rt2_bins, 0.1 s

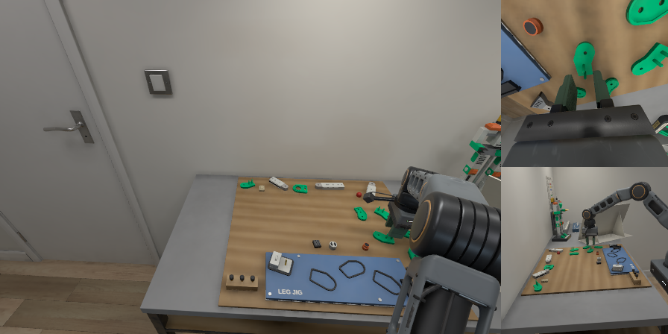R 528 -245 63, 0 0 -100, 98 -19 0, 30. Base. Camera 29 172 622, 82 6 -57, 7 -100 0

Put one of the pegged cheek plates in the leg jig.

0 128 128 128 128 128 128 174 128 128 128
